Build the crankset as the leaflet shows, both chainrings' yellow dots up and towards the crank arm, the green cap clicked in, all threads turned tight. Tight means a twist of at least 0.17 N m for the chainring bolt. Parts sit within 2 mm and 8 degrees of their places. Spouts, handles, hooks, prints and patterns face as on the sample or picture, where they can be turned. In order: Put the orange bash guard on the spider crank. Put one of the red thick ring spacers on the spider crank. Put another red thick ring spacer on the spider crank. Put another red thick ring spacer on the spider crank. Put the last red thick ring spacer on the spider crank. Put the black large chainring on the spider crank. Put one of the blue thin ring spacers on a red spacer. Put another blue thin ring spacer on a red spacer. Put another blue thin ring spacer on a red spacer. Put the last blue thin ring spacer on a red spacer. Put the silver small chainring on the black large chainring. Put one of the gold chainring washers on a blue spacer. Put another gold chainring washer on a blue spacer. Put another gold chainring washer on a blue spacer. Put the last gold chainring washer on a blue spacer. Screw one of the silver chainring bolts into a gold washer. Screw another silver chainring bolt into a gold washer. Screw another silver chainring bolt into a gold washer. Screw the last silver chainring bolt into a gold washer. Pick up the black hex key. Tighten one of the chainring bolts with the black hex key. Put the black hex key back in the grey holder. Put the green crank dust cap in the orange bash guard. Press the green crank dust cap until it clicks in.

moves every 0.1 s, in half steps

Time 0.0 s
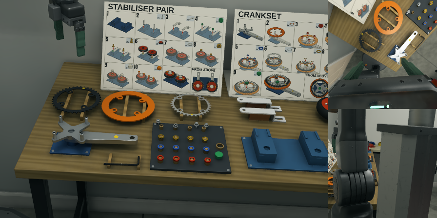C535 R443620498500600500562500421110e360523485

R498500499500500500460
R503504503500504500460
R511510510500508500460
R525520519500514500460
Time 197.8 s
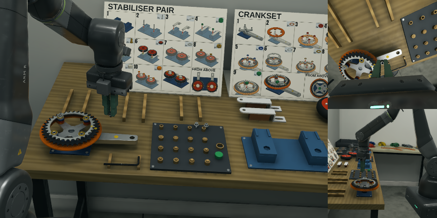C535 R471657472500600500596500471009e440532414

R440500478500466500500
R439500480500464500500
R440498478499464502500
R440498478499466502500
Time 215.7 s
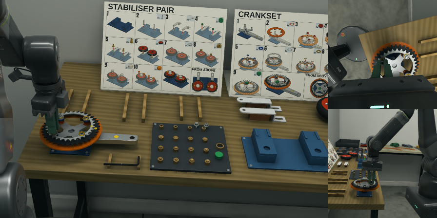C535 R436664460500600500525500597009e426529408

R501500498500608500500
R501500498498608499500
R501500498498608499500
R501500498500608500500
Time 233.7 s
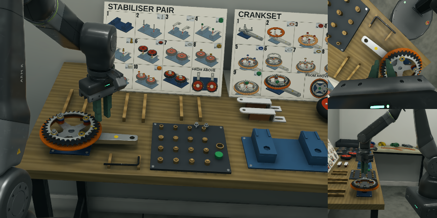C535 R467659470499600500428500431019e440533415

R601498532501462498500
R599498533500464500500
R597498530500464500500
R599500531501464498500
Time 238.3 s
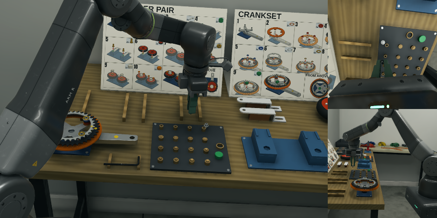C535 R529664491500600500520500402009e474557436

R441466489500464500500
R441476487500466500500
R441482487500466500500
R441484487499464502500
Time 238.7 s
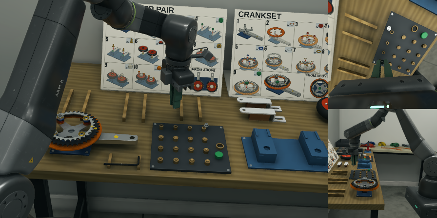C535 R517659489500600500542500409009e465549432

R441488489499464502500
R441492489500464500500
R441494487500464500500
R441494487500466500500
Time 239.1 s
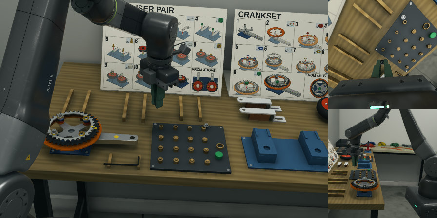C535 R503657486500600500568500427009e458544428

R441496487500466500500
R441496489500464500500
R441496489500464500500
R441498487500466500500
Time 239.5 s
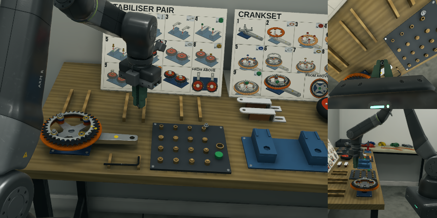C535 R490657484500600500586500448009e451540425

R441498487500466500500
R441498487500464500500
R442498489500464500500
R441498487499464502500
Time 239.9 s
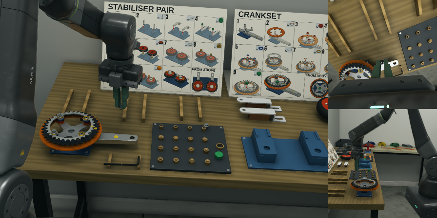C535 R477657482500600500596500473009e444537422

R441498487499464502500
R442498489500466500500
R442500489500466500500
R441500487500464500500
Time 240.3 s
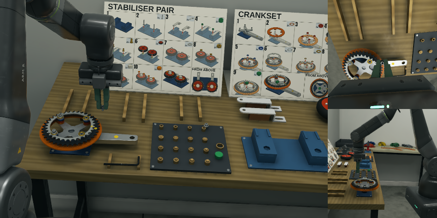C535 R465657480500600500600500501009e438534419

R443502487502464501500
R447506489502468501500
R463508492499480502500
R482510496499490502500
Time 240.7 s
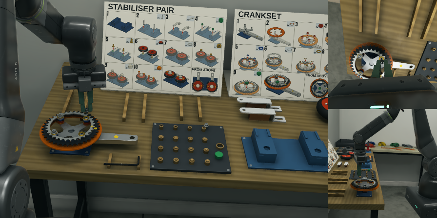C535 R455658478500600500598500520009e434533417

R495508496500496500500
hold
R499500497500500500500
hold
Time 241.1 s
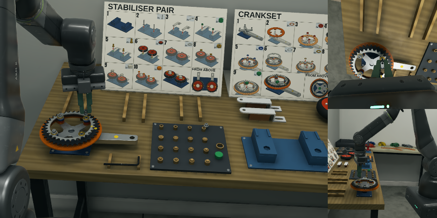C535 R454660478500600500598500522009e433533418

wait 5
R501500498
hold
hold
hold
R501504498
R501508498
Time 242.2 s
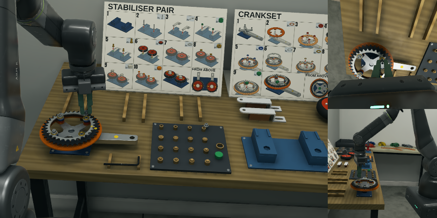C535 R455661478500600500598500522009e434534418

R499510497
R499510497
R501510498
R501508498500506500500
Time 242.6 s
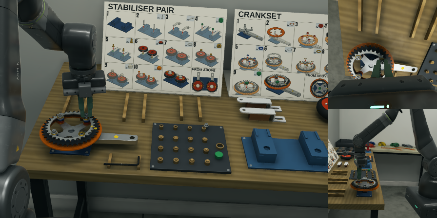C535 R455663478500600500598500521009e434535420

R499504497500544500500
R499500497500584500500
R499500497500600500500
R501500498500604500500
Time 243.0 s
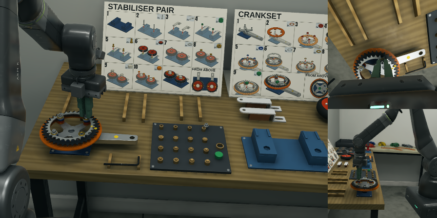C535 R455663478500600500592500460009e434535421

R501500498500604500500
R501500498500604500500
R501500498500604500500
R501500498500604500500
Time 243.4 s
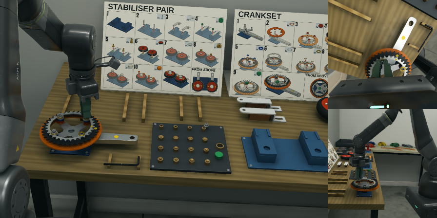C535 R454663478500600500536500407009e434535421

R501500498500604500500
R501500498500604500500
R501500498500602500500
R501500498500602500500
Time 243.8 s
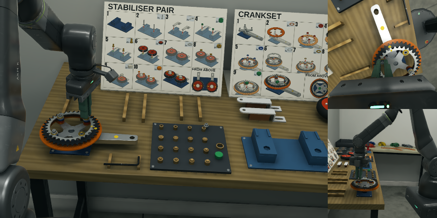C535 R454663478500600500459500409009e434535421

R501500498500604500500
R501500498500604500500
R501500498500604500500
R501500498500596500500
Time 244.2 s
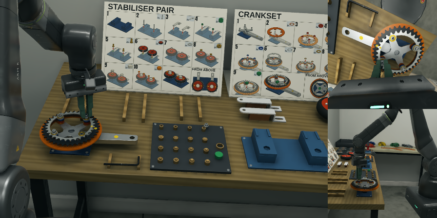C535 R455663478500600500406500465009e434535421

R501500498500560500500
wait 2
R501500498500500500500
R501500498500500500510
R501500498500500500509
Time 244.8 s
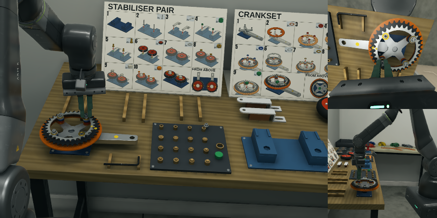C535 R455663478499600500402500482009e434535421

hold
hold
R499500497501492498500
R499498497501454498500
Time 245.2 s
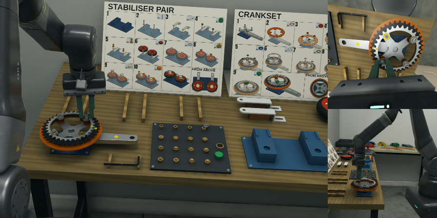C535 R455664478500600500402500480018e434535421

R499498497500414500500
R501498498500398500500
R501498498500394500500
R499498497500392500500
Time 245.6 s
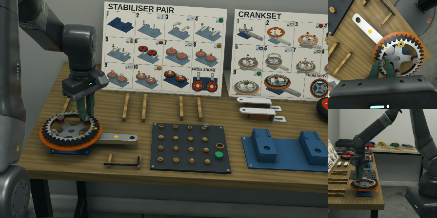C535 R455664478500600500432500426018e434535421

R498500499500392500500
R500500500500392500500
R501498498500392500500
R499498497500394500500
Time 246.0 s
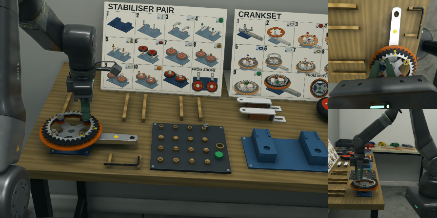C535 R455664478500600500519500402018e434535421

R499498497500394500500
R499498497500392500500
R501498498500392500500
R501498498500394500500
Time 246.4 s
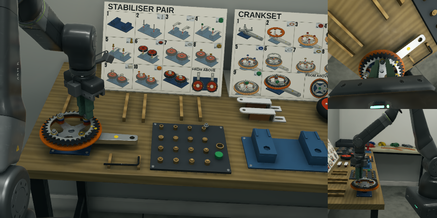C535 R455663478500600500579500438018e434535421

R499500497500394500500
R499500497500392500500
R499498497500392500500
R501498498502394501500
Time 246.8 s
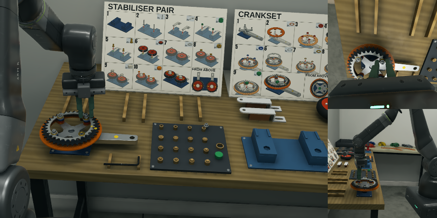C535 R455663478500600500597500525018e434535421

R501498498502394501500
R501498498501392498500
R499498497501392498500
R499498497500392500500
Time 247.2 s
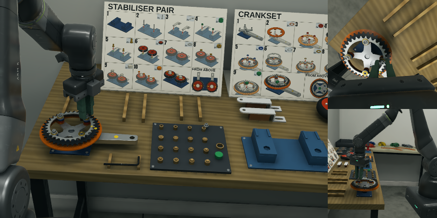C535 R455663478500600500547500588018e434535421

R501498498500392500500
R500500500500394500500
R499500497500394500500
R499498497500392500500
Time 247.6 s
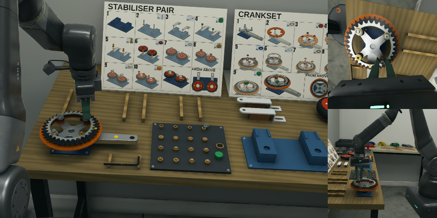C535 R455663478500600500478500598018e434535421

R499498497502392501500
R501498498502394501500
R501498498500400500500
R500498500500438500500
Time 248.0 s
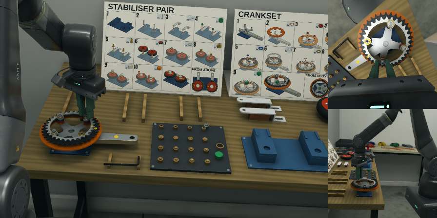C535 R455663478500600500410500543018e434535421

hold
R499500497500498500500
R499500496500500500482
hold
